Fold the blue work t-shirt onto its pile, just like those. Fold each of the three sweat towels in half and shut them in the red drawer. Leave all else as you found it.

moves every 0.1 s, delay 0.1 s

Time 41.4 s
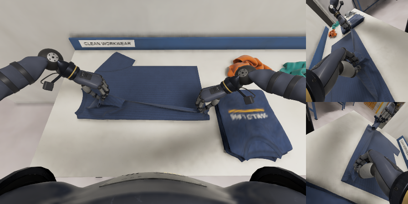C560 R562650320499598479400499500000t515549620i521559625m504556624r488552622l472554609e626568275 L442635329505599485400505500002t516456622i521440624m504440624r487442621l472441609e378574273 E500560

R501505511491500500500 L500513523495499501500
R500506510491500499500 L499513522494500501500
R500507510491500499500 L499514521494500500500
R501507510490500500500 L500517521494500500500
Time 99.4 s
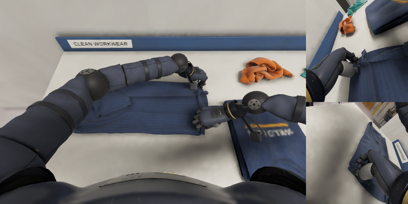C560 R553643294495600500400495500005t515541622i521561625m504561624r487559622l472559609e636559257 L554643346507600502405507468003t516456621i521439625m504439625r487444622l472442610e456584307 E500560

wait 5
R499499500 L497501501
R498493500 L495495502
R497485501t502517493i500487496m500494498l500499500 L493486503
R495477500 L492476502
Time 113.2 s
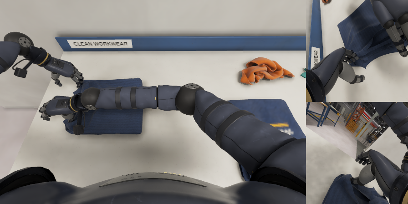C560 R409628300456590500410456500060t515509625i521584625m504584625r487585622l472587609e531589299 L405629342476597498404476488060t515491624i521416626m504415625r487416622l473413609e373566269 E500560

R509483505 L500481500
R507488503 L500487500e499493502
R504494502 L500494500
hold
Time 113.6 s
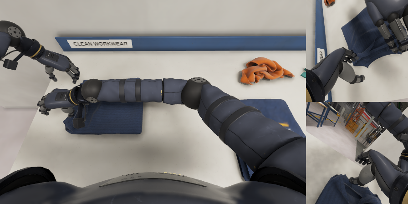C560 R412622302456590500410456500060t515509625i521584625m504584625r487585622l472587609e534587302 L404621342476597498404476488060t515491624i521416626m504415625r487416622l473413609e372563269 E500560

hold
hold
hold
hold
R505498500500500499500 L502499500
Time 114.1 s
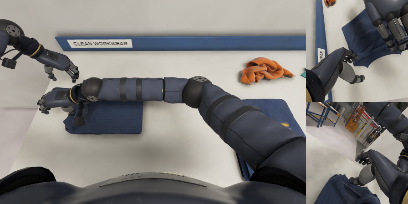C560 R412621302456590499410456500060t515509625i521584625m504584625r487585622l472587609e534587302 L404621342476597497404476488060t515491624i521416626m504415625r487416622l473413609e372563269 E500560

R511497500500500498500 L503498500
R519495500500500497500 L506497500
R526493500500500496500 L508496500
R530492500501500495500 L509496500
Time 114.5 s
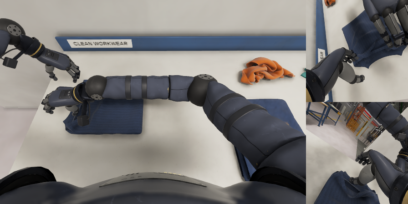C560 R420619302460592500408460500060t515509625i521584625m504584625r487585622l472587609e541586304 L407620342476597497404476488060t515491624i521416626m504415625r487416622l473413609e373563269 E500560

R531492500500500495500 L510496500
R531493499500500494500 L510497500
R532493499500500494500e524486509 L511498500
R532493500500500494500e525487508 L511498500
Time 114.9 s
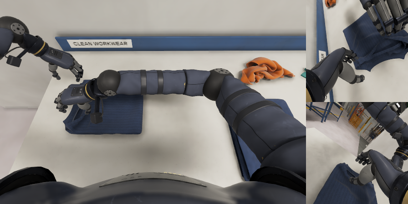C560 R434616302467595501405467500060t515509625i521584625m504584625r487585622l472587609e552582307 L411619342476597497404476488060t515491624i521416626m504415625r487416622l473413609e373563270 E500560

R531495500500500495500e524488506 L511498500
R531495500499500495500e524490504 L511499500
R531496500500499494500 L512500500
R530497500500499494500 L513500500
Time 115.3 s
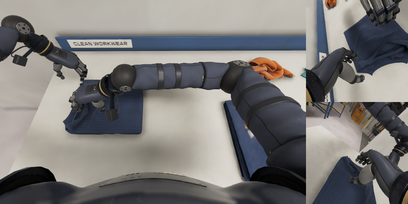C560 R446614302474597500403474501060t515509625i521584625m504584625r487585622l472587609e560579309 L415619342476597497404476488060t515491624i521416626m504415625r487416622l473413609e374564271 E500560

R530498500500500495500 L513499500
R531499501500500496500 L513500498
R532500502 L515500496
R532500505 L517501492
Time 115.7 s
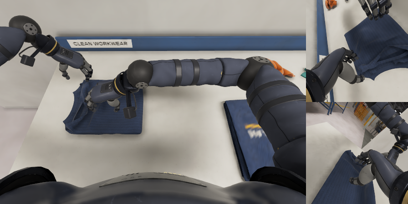C560 R462614302480598501402480500060t515509625i521584625m504584625r487585622l472587609e574575309 L422619341476597497404476488060t515491624i521416626m504415625r487416622l473413609e375564273 E500560

R532500507 L519501488
R532500510 L520502485
R531500512 L520503483
R531500513 L519504482
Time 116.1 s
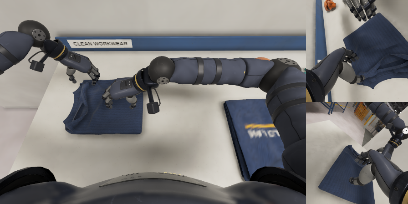C560 R474614306480598501402480500060t515509625i521584625m504584625r487585622l472587609e585574306 L429619336476597498404476488060t515491624i521416626m504415625r487416622l473413609e375565272 E500560

R531500515 L517505481
R530500516 L515505482
R528500517e522491490 L512506483
R527500517 L508508485
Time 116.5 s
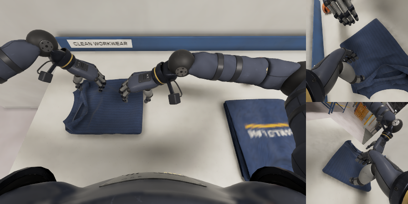C560 R489614313480598501402480500060t515509625i521584625m504584625r487585622l472587609e600571300 L437622328476597498404476488060t515491624i521416626m504415625r487416622l473413609e373566270 E500560

R526500518 L505512487
R525500520 L502522489e499503496
R524500523 L499531491e500506496
R520500522 L493525495e499504495
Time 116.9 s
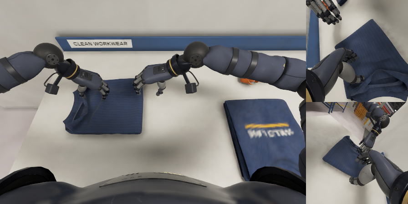C560 R500614322480598501402480500060t515509625i521584625m504584625r487585622l472587609e607569295 L438631323476597497404476488060t515491624i521416626m504415625r487416622l473413609e373568268 E500560

R516500521 L486513498
R513500519 L474504500
R511500517 L464502500
R509500514 L460502500
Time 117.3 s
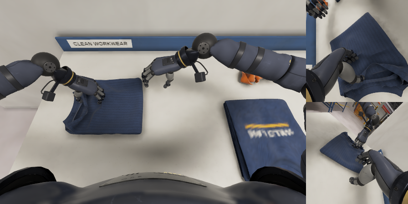C560 R506613330480598500402480500060t515509625i521584625m504584625r487585622l472587609e608570294 L430635322476597497404476488060t515491624i521416626m504415625r487416622l473413609e371567264 E500560

R507500512 L461502500
R505500511 L461503500
R504500509 L462504500
R503500507 L471503500
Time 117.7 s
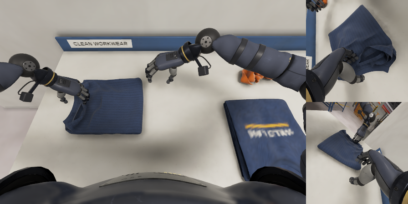C560 R509614335480598500402480500060t515509625i521584625m504584625r487585622l472587609e607570294 L410636322476597497404476488060t515491624i521416626m504415625r487416622l473413609e367563255 E500560

R503500506 L482501500500498499500
R504500505 L491497501501493497500
R504500504 L498493503502489494500
R503500503 L500489505502487493500
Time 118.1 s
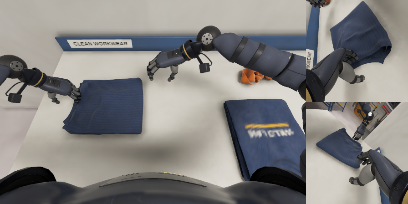C560 R510614338480598500402480500060t515509625i521584625m504584625r487585622l472587609e607570295 L406635323482598497404481479060t515491624i521416626m504415625r487416622l473413609e366561252 E500560

R503500503 L501485506502486493500
R503500503 L502481507503487493500
R503500502 L503478509503487493500
R502500501 L505476510502488494500
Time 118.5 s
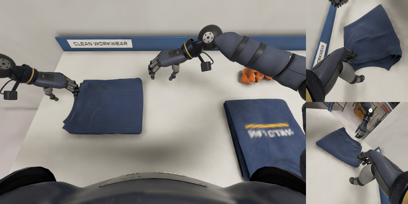C560 R511614339480598500402480500060t515509625i521584625m504584625r487585622l472587609e607570294 L407629326491600498408491461060t515491624i521416626m504415625r487416622l473413609e365559248 E500560

R502500501 L506476509502489494500
L505481507502492495500
L503487505501494497500
L502494502
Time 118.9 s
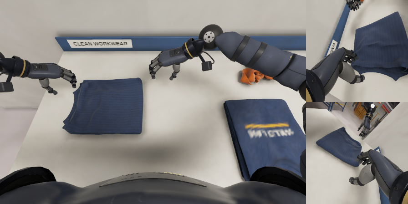C560 R512614339480598500402480500060t515509625i521584625m504584625r487585622l472587609e608571294 L409620329499600500414499448060t515491624i521416626m504415625r487416622l473413609e364556246 E500560

hold
L500500500
hold
R501499500
R502499501 L501500501 B500500501
R502500501500501500500 L502500502 B499500502
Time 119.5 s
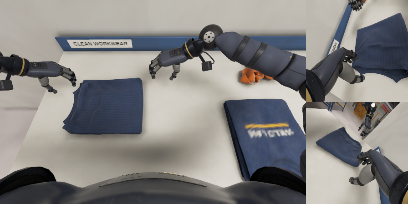C560 R512614339480598501402480500060t515509625i521584625m504584625r487585622l472587609e608570294 L409619330500600500415500447060t515491624i521416626m504415625r487416622l473413609e364556246 E500560

R501500501 L502500503 B498500505
R502500501 L502499504500501500500 B498500507
R503500502 L503499505 B497500508
R505500503500501500500 L505500507500501500500 B497500510
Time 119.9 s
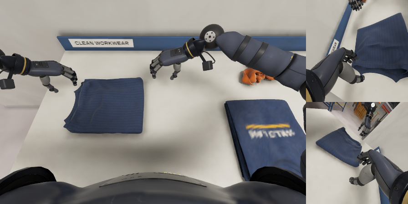C560 R513614340480598501402480501060t515509625i521584625m504584625r487585622l472587609e608570294 L410618331500600500415500448060t515491624i521416626m504415625r487416622l473413609e364557248 E500560

R507500504500502500500 L506500509500501500500 B496500512
R508500504500502500500 L507500510500502500500 B495500513
R510500503500502500500 L509500511500503500500 B495500514
R512499503500503500500 L511499513500503500500e505505516 B495500516
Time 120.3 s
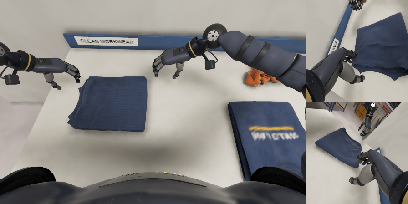C560 R516614342480598501402480503060t515509625i521584625m504584625r487585622l472587609e609570293 L413619335500600499414500450060t515491624i521416626m504415625r487416622l473413609e366560252 E500560

R513500505500503500500 L513500515500503500500e506504518 B494500517
R513500505500503500500 L513500516500503500500 B493500518
R515500504500503500500 L515500516501503500500 B493500519
R516500503500504500500e509496493 L516499517501503500500 B493500521
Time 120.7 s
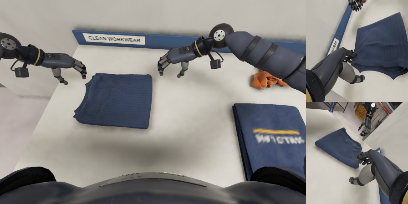C560 R522614344480598502402480508060t515509625i521584625m504584625r487585622l472587609e613570290 L419619342500600499411500454060t515491624i521416626m504415625r487416622l473413609e369563260 E500560

R516500504500504500500e509495493 L517499518500503500500 B492500522
R517500505500504500500 L518500518500504500500 B492500522
R519499504500504500500 L519500519500505500500 B492500523
R521500503500504500500 L521500519500505500500 B492500524
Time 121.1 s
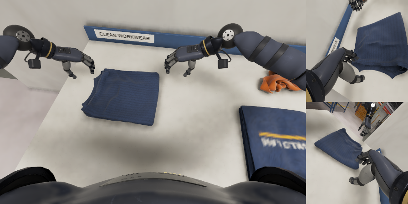C560 R529614346481598503403480514060t515509625i521584625m504584625r487585622l472587609e617568287 L426619350500600499409500459060t515491624i521416626m504415625r487416622l473413609e374566270 E500560

R521500503500504500500 L522500519501504500500 B492500524
R521500503499505500500 L522499519501504501500 B491500524
R521500502500505500500 L523499520500505501500 B491500524
R521500501500505500500 L524500519500505500500 B491500524
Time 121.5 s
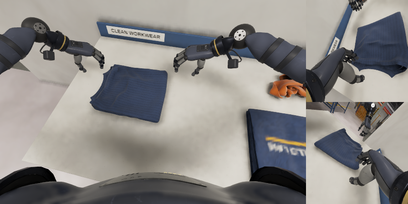C560 R539614347481598504404480520060t515509625i521584625m504584625r487585622l472587609e621568281 L436619359499600500406499465060t515491624i521416626m504415625r487416622l473413609e382569281 E500560

R522500502500505500500 L525500518500504500500 B492500524
R522500501500505500500 L525500518500505500500 B492500524
R521500501500504500500e509493489 L525500518501505500500e522499522 B492500524
R521500500500504500500 L525500516501504500500 B492500523
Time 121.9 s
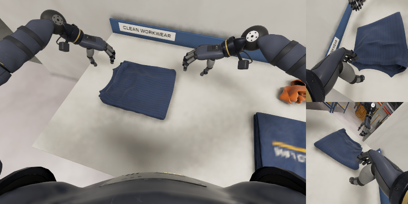C560 R548614347481598506406480527060t515509625i521584625m504584625r487585622l472587609e625566276 L447619367500600499404500473060t515491624i521416626m504415625r487416622l473413609e392570291 E500560

R522499499500505500500 L524499515500504500500 B492500522
R521500498500505500500 L525499515500505500500 B492500521
R520500499500505500500 L525500514501505500500 B492500521
R519500498500504499500 L523500513501504500500 B493500520
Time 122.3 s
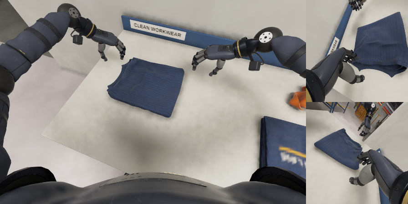C560 R557613347481598507408480534060t515509625i521584625m504584625r487585622l472587609e629564271 L458618374500600500402500479060t515491624i521416626m504415625r487416622l473413609e403569300 E500560

R518500498500504499500 L522500512500504500500 B494500518
R518500498500504500500 L522500511500504500500 B494500517
R517500497500503500500 L522500510500504500500 B494500516
R516500496500503500500 L520499508500503500500 B495500514
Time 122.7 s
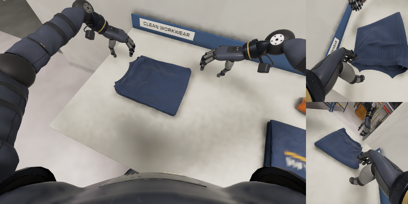C560 R565613346482598508410480540060t515509625i521584625m504584625r487585622l472587609e632563265 L468619379500600499401500485060t515491624i521416626m504415625r487416622l473413609e415569306 E500560

R514500497500503500500 L518499508501503500500 B496500512
R513500497500503500500 L516500507501503500500 B496500511
R512500497499503500500 L515500506500502500500 B496500510
R510500497500502500500 L513500504500502500500 B497500508
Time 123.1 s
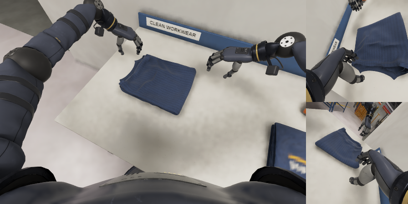C560 R572614345483598509412481544060t515509625i521584625m504584625r487585622l472587609e634562261 L475619382500600500401500490060t515491624i521416626m504415625r487416622l473413609e424568310 E500560

R508500497500502500500 L511499503500502500500 B498500506
R507500497500502500500 L509500503500502500500 B499500504
R506500498 L508500503
R505500498500501500500 L507500501
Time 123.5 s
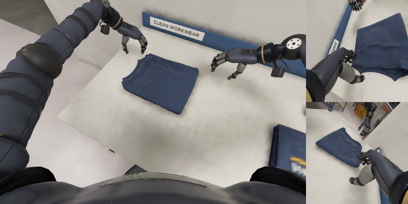C560 R575614344483598510414480546060t515509625i521584625m504584625r487585622l472587609e635561258 L480618383500600500400500493060t515491624i521416626m504415625r487416622l473413609e430567312 E500560

R504500498 L504500500500501501500
R502499498 L503500500
hold
hold
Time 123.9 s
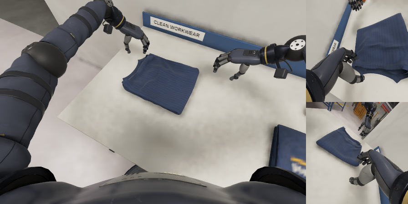C560 R576613343483598510414480547060t515509625i521584625m504584625r487585622l472587609e635560257 L482618384499600500400499494060t515491624i521416626m504415625r487416622l473413609e432566312 E500560

hold
R499500501 L501499498500498500500
R498500502 L502499496500495500500
R497500503 L504499494501492499500
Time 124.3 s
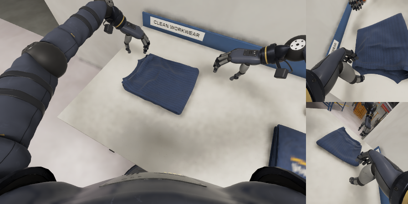C560 R576613343483598510414480547060t515509625i521584625m504584625r487585622l472587609e635561258 L482618383499600499400499492060t515491624i521416626m504415625r487416622l473413609e430567312 E500560

R496500504 L505498491501489499500
R495500505 L506497489501486499500
R494500505 L508498487501485498500
R494500506 L509498486501485498500
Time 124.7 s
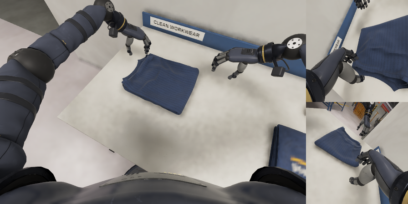C560 R575614345483598509414481547060t515509625i521584625m504584625r487585622l472587609e634562260 L485617379500600501404500474060t515491624i521416626m504415625r487416622l473413609e419570308 E500560

R494500506 L509498486501485498500
R495500506 L509498486501485498500
R495501507 L509499485500486498500e485496494
R495501507 L510499484500486499500e488494496
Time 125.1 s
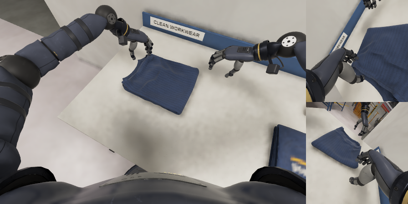C560 R572614348483598509414481547060t515509625i521584625m504584625r487585622l472587609e633563263 L489617373502600503412503453060t515491624i521416626m504415625r487416622l473413609e411570304 E500560

R494501506 L511499484501485499500e491498496
R494502506 L511499484501485498500
R495501506 L511499484500485498500
R495501506 L511500483500485499500
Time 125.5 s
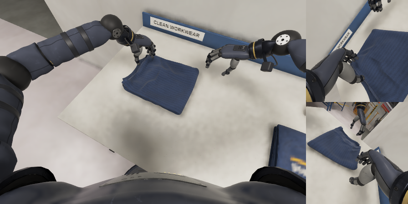C560 R570615351483598509414481547060t515509625i521584625m504584625r487585622l472587609e631564266 L493616366504600505425506434060t515491624i521416626m504415625r487416622l473413609e408570303 E500560

R494501507 L512500483501485499500
R494502507 L513500482501485499500
R495502507 L513499482501485499500
R494502507 L513499482501485499500
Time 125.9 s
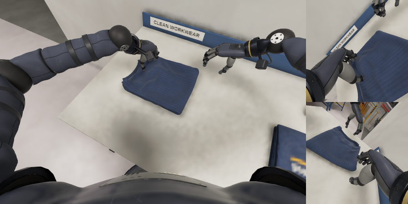C560 R567615354483598509414481547060t515509625i521584625m504584625r487585622l472587609e629565270 L499616359504600507442508419060t515491624i521416626m504415625r487416622l473413609e409573303 E500560

R494501507 L513500482500485498500
R494502507500499500500 L513500482500485499500e514506505
R495502507500498500500i500501500m500501500r500501500 L514501481501485499500t500501500i500499500r500499500e517505506
R495502507500497499500 L515501481501485500500e520509505
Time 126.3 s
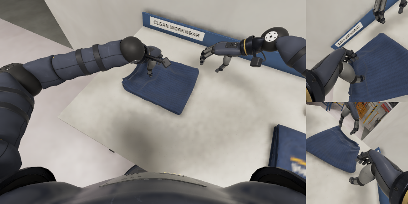C560 R565616357483598509414481546060t515509625i521584625m504584625r487585622l472587609e628566272 L504616352504600509459509409060t515491624i521416626m504415625r487416622l473413609e414576304 E500560

R494503507500495499500t500499500l500501500 L515502480501486500500m500499500l500499500e524509505
R494505507500494499500 L515503479501486500500i500499500
R494505508500494499500i500501500r500501500 L516505478501485500500t500501500r500499500
R494505508500494499500 L517505478501485500500
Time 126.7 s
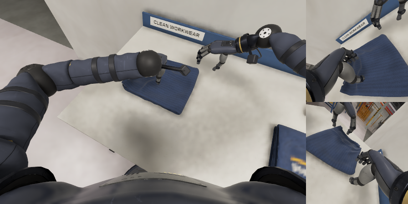C560 R562618360484598508410482539062t515508625i521585625m504585625r487586622l472588609e623568278 L511617342502599512483512402062t515491624i521415626m504415625r487415622l472412609e427581306 E500560

R495505508500494499500t500499500m500501500l500501500 L518505477501485501500i500499500
R495506508500495499500 L518507476500485501500
R494507508499495499500i500501500 L518508476500485500500t500501500m500499500r500499500l500499500
R494507508499494499500m500501500 L519508476501486500500
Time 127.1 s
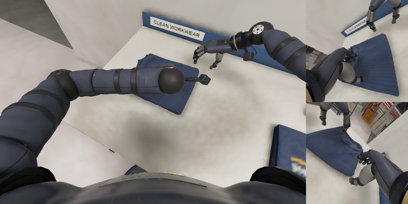C560 R560620364484599506407483532063t515508625i521585625m504586625r487586622l472589609e618570284 L518620332499599513506513401063t515492624i521414626m504415625r487414622l473412609e442587305 E500560

R494507508500494499500t500499500r500501500 L520508475501486500500i500499500e538502498
R494506508500495499500 L520508475500487500500e538469512
R495506507500496499500 L517507479501487501500e536454516
R496505505500496499500 L510506485501490501500e529465509
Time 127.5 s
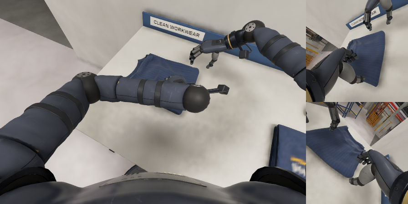C560 R557623367485599504404485524064t515507625i521586625m504586625r487587622l472589609e612572289 L527623322497599514527515405064t515493624i521414626m504414625r487413622l472411609e459578308 E500560

R498504503 L507504490500494500500e519480503
R498501502500499500500 L503501495499497500500e510490501
hold
hold
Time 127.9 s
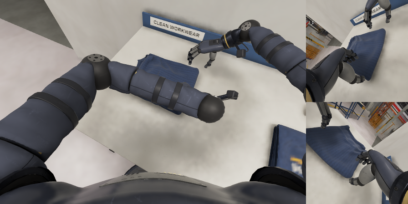C560 R557625369485599503403485521064t515507625i521586625m504586625r487587622l472589609e610572291 L529625318495599514535515407064t515493624i521413626m504414625r487413622l472411609e464573309 E500560

hold
R500502500 L501502499
R499506500 L501505498e500509497
R498510501 L501510498e501513495
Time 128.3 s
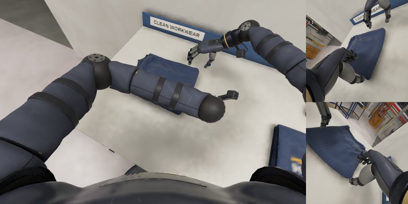C560 R556626369485599503403485521064t515507625i521586625m504586625r487587622l472589609e610573291 L530626317495599514534515407064t515493624i521413626m504414625r487413622l472411609e464575309 E500560

R498513502 L502513497e501515494
R498515502 L502515497e501518493
R498517501 L502517497e499520492
R498517501 L501517498e499522490
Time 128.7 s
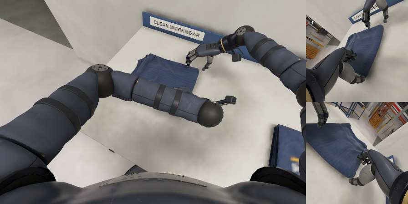C560 R556632369485599503403485521064t515507625i521586625m504586625r487587622l472589609e608576292 L531632316495599514534515407064t515493624i521413626m504414625r487413622l472411609e464582305 E500560

R499516501 L501517499e498521490
R500515500 L500516499e497520490
R500514499 L500514500e497519490
R500511500 L500511500e497516491
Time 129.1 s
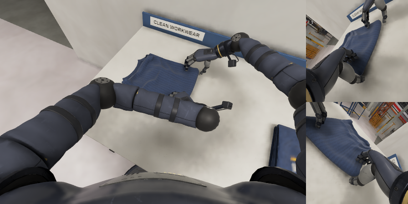C560 R555639370485599503403485521065t515507625i521586625m504586625r487587622l472589609e606578292 L531639316495599514534515407064t515493624i521413626m504414625r487413622l472411609e464589302 E500560

R499507500 L500507500e498511493
L499503500
R500501499
R500501500
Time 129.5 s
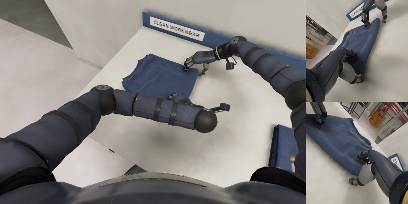C560 R555641370485599503403485521065t515507625i521586625m504586625r487587622l472589609e605580292 L531641316495599514534515407064t515493624i521413626m504414625r487413622l472411609e463594299 E500560

hold
hold
R500501500 L500501500
R500502500 L500503500
R499503500 L500503500
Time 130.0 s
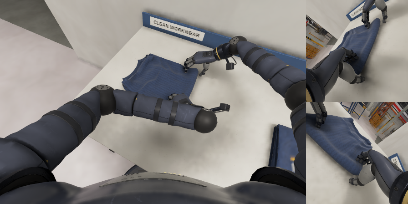C560 R555642370485599503403485521065t515507625i521586625m504587625r487587622l472589609e605580293 L531642316495599514534515407064t515493624i521413626m504414625r487413622l472411609e463594299 E500560

R499504500r501500500 L500503500
hold
Ri500499500r500497500l500497500 Lt501500500r500502500l500502500
Rt501507500i500496500m500498500r500494500l500494500 L500503501t501495500i500502500m500502500r500506500l500506500
